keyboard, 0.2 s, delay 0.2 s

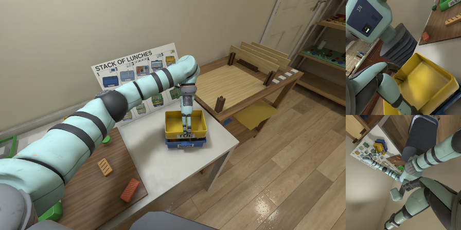R 456 -60 -128, -69 -41 59, -59 80 -13, 81, tips 13 -10 103, 18 89 104, 3 90 105. L 33 448 361, 0 100 0, -4 0 100, 81, tips 13 20 98, 18 -99 99, 4 -98 101. Base. Head 16 42. Camera 569, -3 75 66, 100 4 0

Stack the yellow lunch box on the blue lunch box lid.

L> f9 k1 l1
